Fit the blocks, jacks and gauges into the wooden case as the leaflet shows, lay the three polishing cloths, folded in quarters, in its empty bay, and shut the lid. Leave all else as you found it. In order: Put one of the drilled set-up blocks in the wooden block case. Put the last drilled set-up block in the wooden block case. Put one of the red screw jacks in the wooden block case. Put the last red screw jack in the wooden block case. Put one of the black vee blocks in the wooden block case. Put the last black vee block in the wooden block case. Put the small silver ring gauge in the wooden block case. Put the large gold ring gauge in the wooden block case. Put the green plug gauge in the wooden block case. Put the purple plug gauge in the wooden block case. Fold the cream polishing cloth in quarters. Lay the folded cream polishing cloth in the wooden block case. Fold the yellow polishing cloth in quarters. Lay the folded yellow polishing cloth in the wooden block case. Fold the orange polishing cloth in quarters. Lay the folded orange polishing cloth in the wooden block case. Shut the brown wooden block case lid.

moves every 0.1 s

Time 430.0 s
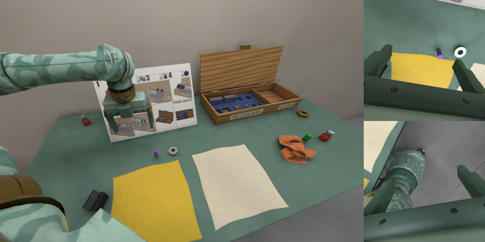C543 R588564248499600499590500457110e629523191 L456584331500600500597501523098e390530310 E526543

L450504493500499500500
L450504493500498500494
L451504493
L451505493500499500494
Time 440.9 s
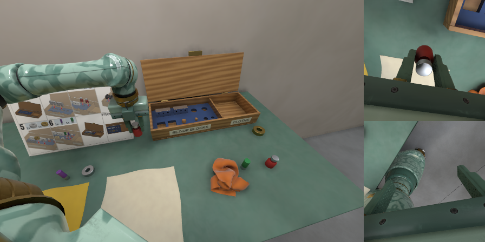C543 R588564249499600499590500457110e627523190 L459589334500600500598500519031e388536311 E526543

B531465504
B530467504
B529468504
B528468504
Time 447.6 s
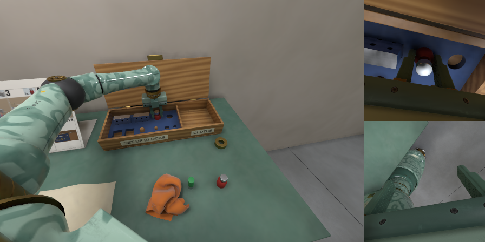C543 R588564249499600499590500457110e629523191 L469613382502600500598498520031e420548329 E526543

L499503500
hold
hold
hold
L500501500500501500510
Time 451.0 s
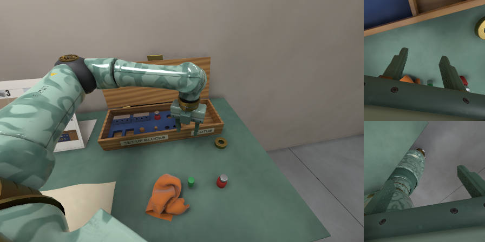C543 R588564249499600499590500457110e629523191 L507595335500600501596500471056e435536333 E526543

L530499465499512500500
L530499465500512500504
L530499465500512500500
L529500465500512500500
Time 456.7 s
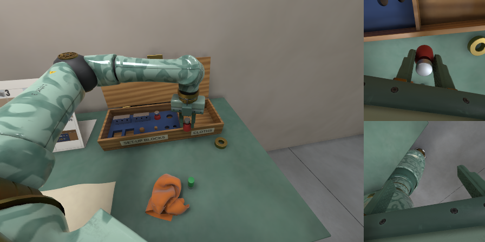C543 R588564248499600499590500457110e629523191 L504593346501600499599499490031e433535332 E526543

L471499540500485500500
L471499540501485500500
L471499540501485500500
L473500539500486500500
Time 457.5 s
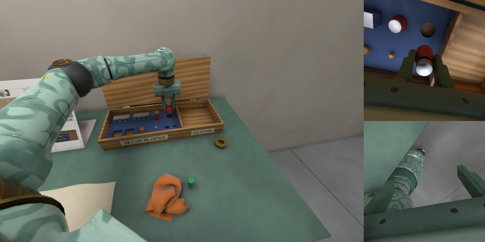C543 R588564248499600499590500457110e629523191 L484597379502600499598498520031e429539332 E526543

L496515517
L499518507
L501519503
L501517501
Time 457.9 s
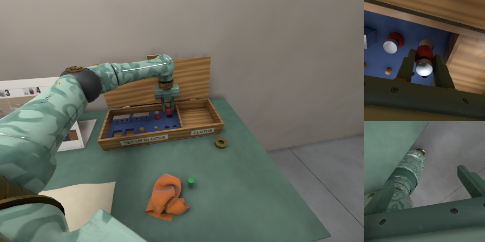C543 R588563248499600499590500457110e629523191 L483605384502600499598498520031e433544333 E526543

L500510500
hold
hold
hold
hold
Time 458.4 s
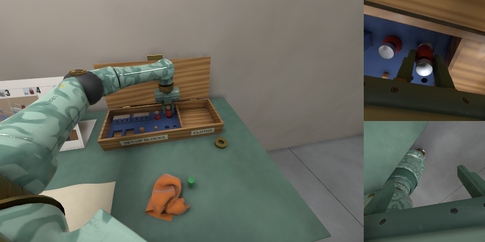C543 R588564248499600499590500457110e629523191 L483608384502600500598498520031e433545332 E526543

L501501500
L501503500
L501505500
L501504500
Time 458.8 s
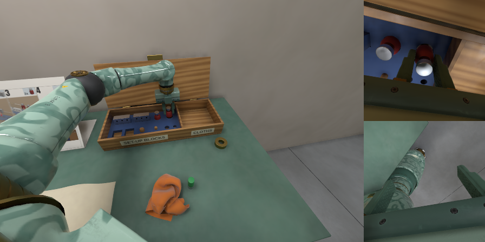C543 R588564248499600499590500457110e629523191 L484610385502600500598498520031e434546332 E526543

L501502500501501500500
hold
L499499499500500500500
hold
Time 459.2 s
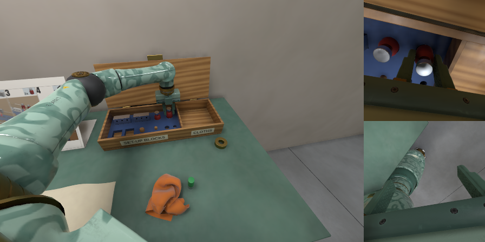C543 R588564248499600499590500457110e629523191 L484611385502600500598498519031e434546333 E526543

hold
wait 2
L499498499500499500500
hold
hold
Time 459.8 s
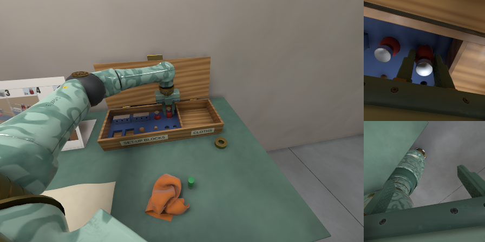C543 R588564248499600499590500457110e629523191 L484610385502600500598498520031e434546332 E526543

hold
L500501500
L500502500500501500500
L500503499
L500502500
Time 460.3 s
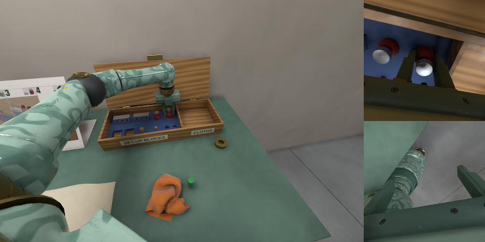C543 R588564248499600499590500457110e629523191 L484612385502600500598498519031e434547332 E526543

L500501500
hold
hold
L500501499
L500502499
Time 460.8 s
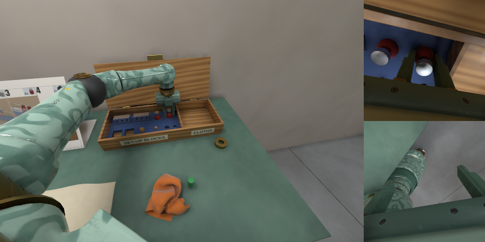C543 R588564248499600499590500457110e629523191 L484613385502600500598498519031e434547332 E526543

L500503499
L500503499
hold
hold
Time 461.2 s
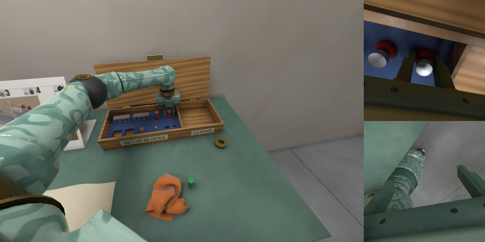C543 R588564248499600499590500457110e629523191 L484614385502600500598498519031e434548332 E526543

hold
L500500500500500501510
L500500500500500501508
hold
hold
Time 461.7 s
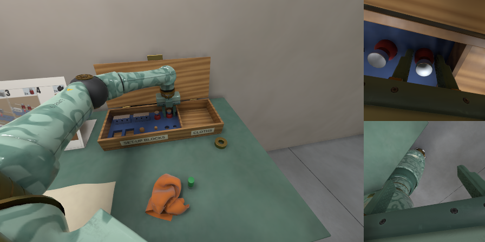C543 R588564248499600499590500457110e629523191 L484614385501600500598499519039e435548333 E526543

hold
hold
L499493499
L499486499
L500483499
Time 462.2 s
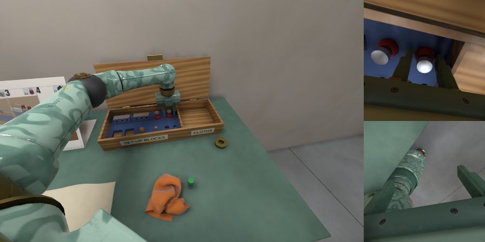C543 R588564248499600499590500457110e629523191 L484612385501600500598499519039e434547333 E526543

L500484500
L500484500
L499483499499500500503
L498481492
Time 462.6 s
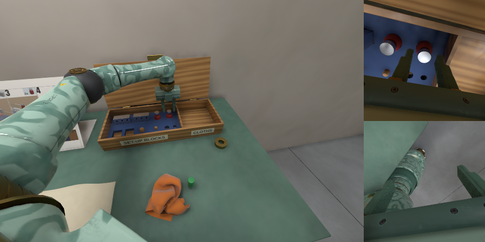C543 R588564248499600499590500457110e629523191 L484605384501600500598499519041e434544333 E526543

L498478485500500500504
L497476482
L496478480500500500505
L488485473
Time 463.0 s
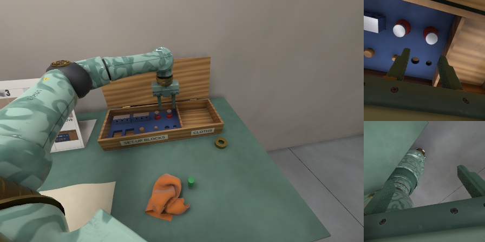C543 R588564249499600499590500457110e629523191 L483595377501600500598499519050e427538331 E526543

L479491464499500500505
L473494459
L473494458499500500505
L474495458
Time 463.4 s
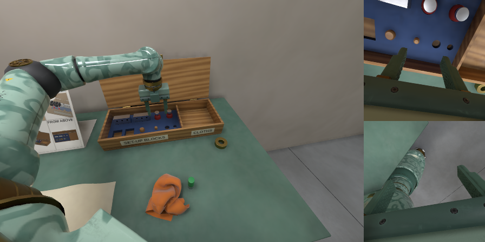C543 R588564249499600499590500457110e629523191 L473592361501600501598499519060e410536325 E526543

L475495458499500500505
L474495458
L473494458499501501505
L474495458
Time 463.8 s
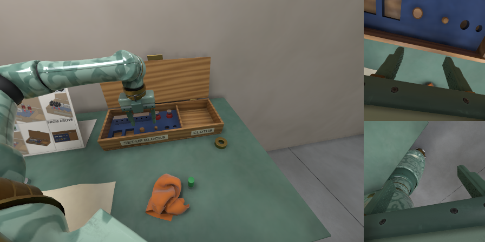C543 R588564249499600499590500457110e629523191 L462590343501600501598499518070e395536315 E526543

L476495460
L485497475
L495499491
hold
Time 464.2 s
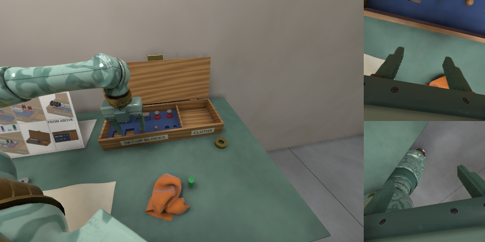C543 R588563249499600499590500457110e629523191 L455589332501600500598499518070e387537308 E526543

L500500500
B500500501
B499501508
B498503521
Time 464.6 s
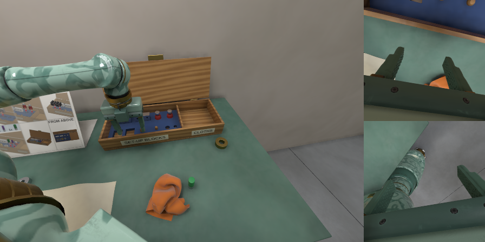C543 R588564249499600499590500457110e629523191 L455589332500600500598500518070e387537308 E526543

B497506535
B495508548
B493510559
B492511567
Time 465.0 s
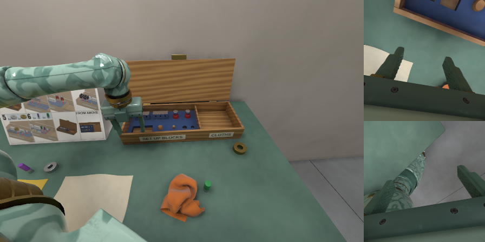C543 R588564248499600499590500457110e629523191 L455589332500600500598500518070e387537308 E526543

B492512571
B492512573
B493511570
B493511565
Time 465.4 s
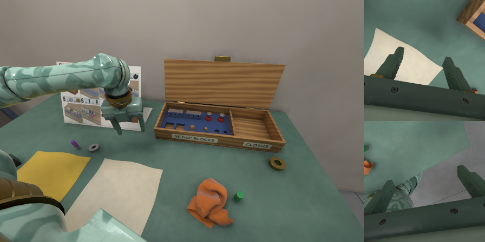C543 R588563248499600499590500457110e629523191 L455589332500600500598500518070e387537308 E526543

B494510557
B495508546
B496505532
B498503517
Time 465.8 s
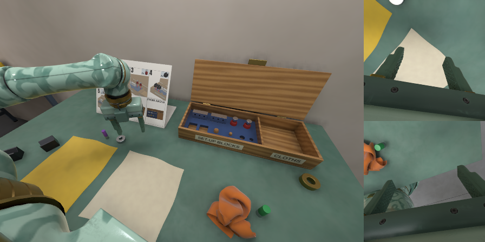C543 R588563248499600499590500457110e630523191 L455589332501600500598500518070e388537308 E526543

hold
hold
hold
hold
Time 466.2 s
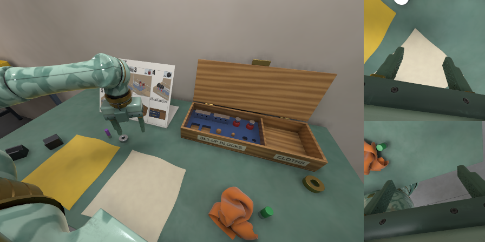C543 R588564248499600499590500457110e629523191 L455589332500600500598500518070e387537308 E526543

L479501502500507500500
L460502504500513500500
L451503504500515500500
L451503505500515500500
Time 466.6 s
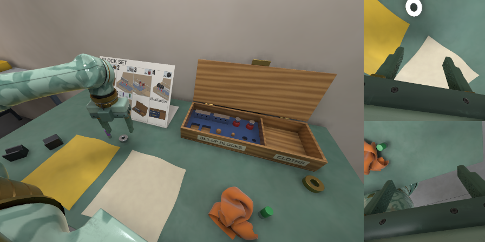C543 R588563249499600499590500457110e629523191 L441590334500600500600500503070e379540298 E526543

L452503505500516500500
L452502506500516500500
L452502505500515501500
L451503505500515501500e490508474
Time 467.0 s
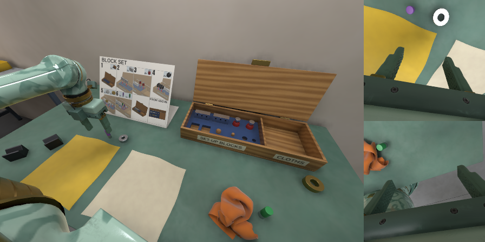C543 R588564249499600499590500457110e629523191 L421591336501600500598499480070e372542283 E526543

L451503505500516500500e492510477
L452503505500516500500e493509480
L452502505500515501500e495507483
L453502505500515501500e497507487
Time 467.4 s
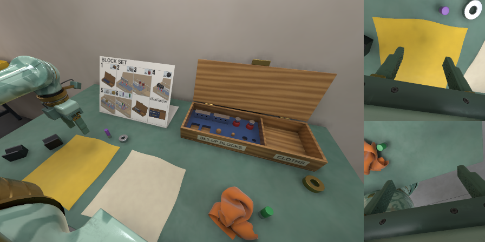C543 R588563248499600499590500457110e629523191 L400592338501600500590499457070e369546274 E526543

Re501501500 L452503505500516501500e498509490
L452503506500516500500e499508492
L452502506500515500500e500506496
L453504505500514501500e501507500
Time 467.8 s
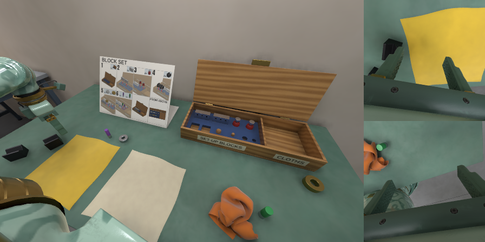C543 R588563248499600499590500457110e629523191 L379594341501600500578499437070e369549271 E526543

L460510504500509501500e501507499
L465516503e501506500
L468519502e502508502
L471517502
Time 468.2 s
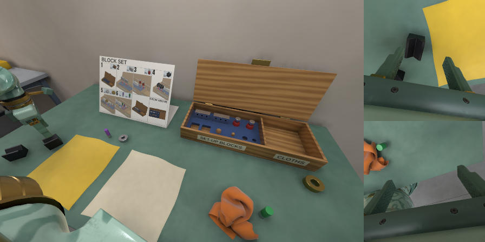C543 R588563249499600499590500457110e629523191 L363600342501600499573499431070e369552271 E526543

L483510502
L494504501
L500499501501500501500
hold
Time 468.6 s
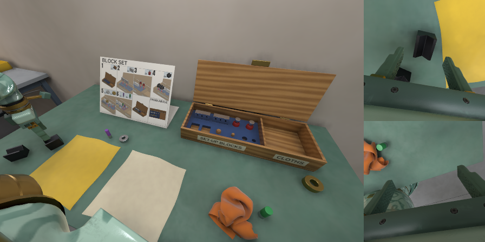C543 R588564249499600499590500457110e629524191 L358604343500600500573500431070e369553272 E526543

L500501500500500500495
L500508501
L501515502501499500495
L501518501501499501500
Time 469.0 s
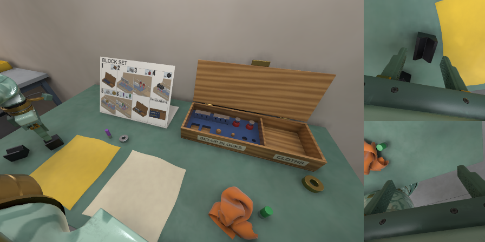C543 R588564249499600499590500457110e629523191 L359607343500600500573500432060e370554272 E526543

L501518500
L500516500
L500514501500500500496e501505502
L500514500
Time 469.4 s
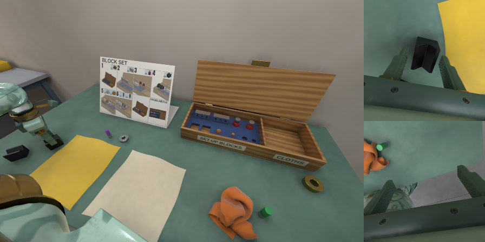C543 R588564249499600499590500457110e629523191 L359614343500600500573500432056e370555272 E526543

L500512500
L500507500
hold
hold
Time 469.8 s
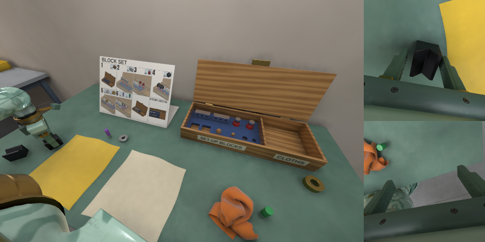C543 R588563248499600499590500457110e629523191 L359617343500600500573500432056e370555272 E526543

L500499499501500500460
L500500499500500500460
L500500500500500500460
L500500500500500500490
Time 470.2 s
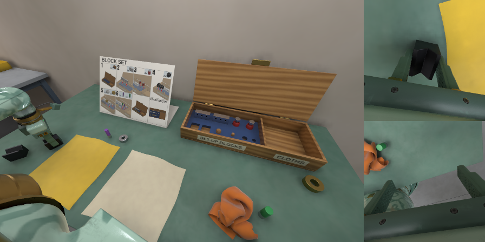C543 R588563248499600499590500457110e629523191 L359617343499600501573501432040e370555272 E526543

L500500500500500500490
L500500500500500500490
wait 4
L500490500
L500481500
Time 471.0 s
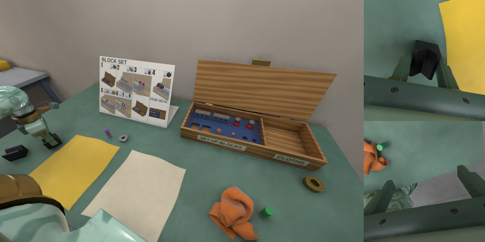C543 R588563248499600499590500457110e630523191 L359615343500600501573501432040e370555271 E526543

L500475500
L503472501e500498501
L512471502500499500500e500497502
L521471503499498500500
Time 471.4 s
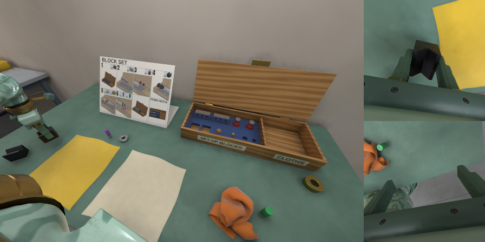C543 R588564249499600499590500457110e630523191 L362604344500600501574501433040e370554272 E526543

L525470504499498500500
L528471504499498499500
L536481503500496499500
L544492502500495500500
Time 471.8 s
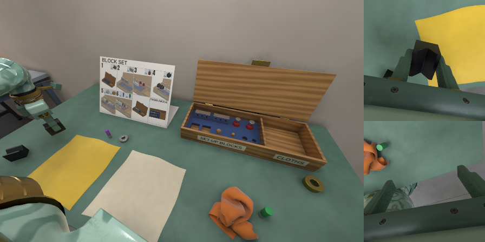C543 R588564249499600499590500457110e630523191 L376595345500600500577500436040e370549274 E526543

L548497501500495500500e502497509
L549497500500495500500
L549497500500495500500
L549498500499495499500
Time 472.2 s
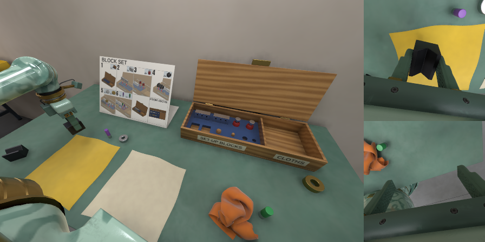C543 R588563248499600499590500457110e629523191 L396595345500600500582500442040e370547277 E526543

L550498501500494499500
L549497501500494500500
L549497501500495500500
L549498501500495499500
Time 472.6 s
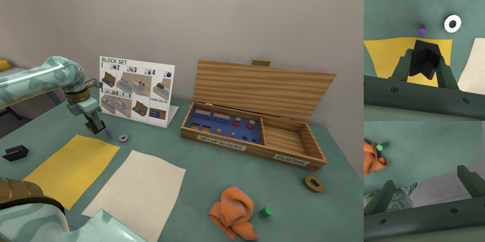C543 R588563248499600499590500457110e629523191 L417595346500600499586500449040e373543287 E526543

L549498501500495499500
L549497500500495500500
L549497500500495500500
L549497500500494500500e521489532
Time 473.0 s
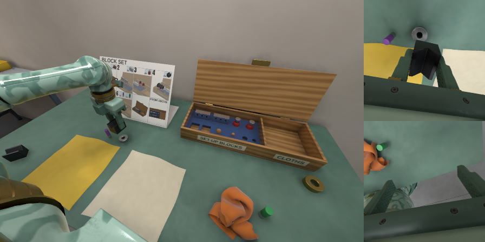C543 R588564248499600499590500457110e629523191 L438595346500600498590499456040e381540300 E526543

L548497501500494500500e526488532
L548497501501495499500e529488531
L548498500500495499500
L548497500500495500500
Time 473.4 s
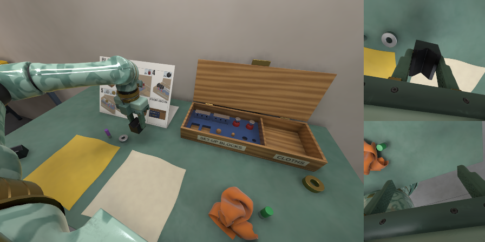C543 R588564249499600499590500457110e629523191 L459594346500600498593499464040e393535313 E526543

L549497501500495500500
L548497502501495499500
L545498507
L541499513
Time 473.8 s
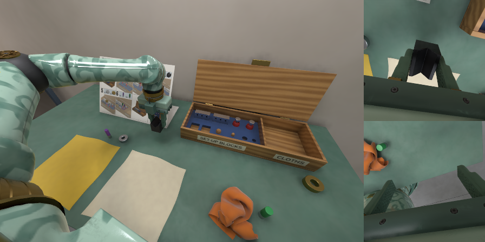C543 R588564249499600499590500457110e629523191 L479595348500600498595499469040e409532324 E526543

L539499516
L539499517
L540499517
L540499517
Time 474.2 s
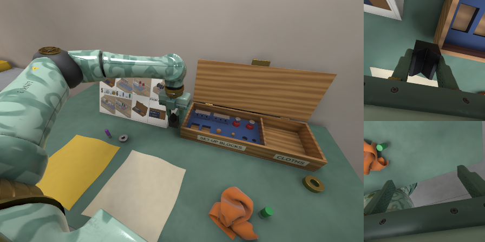C543 R588564249499600499590500457110e629523191 L496595355500600498595499469040e426531331 E526543

L539499517
L539499517
L539499516
L536499515
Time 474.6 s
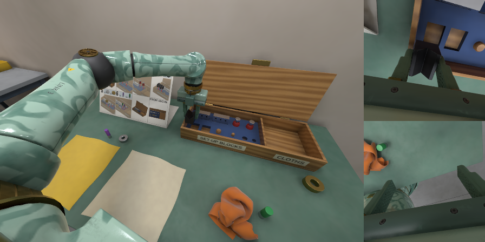C543 R588564248499600499590500457110e629523191 L513596362501600498595499469040e445533333 E526543

L522498510
L507497504
hold
hold
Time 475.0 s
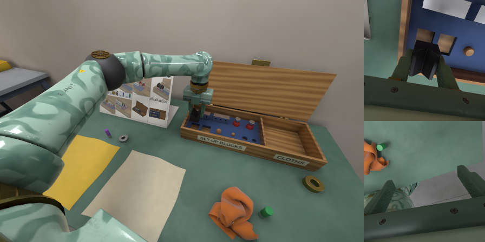C543 R588564249499600499590500457110e629523191 L516596364501600498595499469040e452534333 E526543

hold
hold
L500506502500499501500
L500514503501499501500
